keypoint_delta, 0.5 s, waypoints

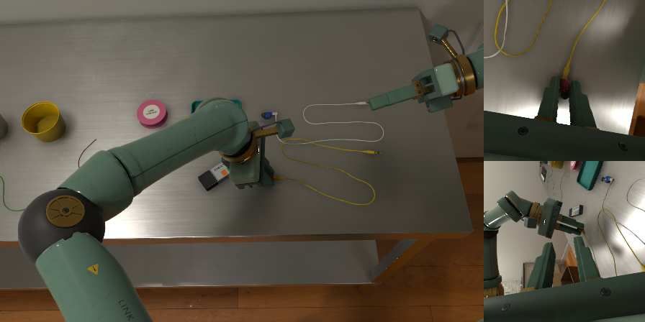R 204 660 434, -94 30 -15, 19 85 49, 26. L 9 786 354, 36 93 -3, -6 -1 -100, 14. Camera 811, -5 90 44, 100 5 0

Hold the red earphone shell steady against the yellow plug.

R500499499499501501500502501 L500505500502501515500501486
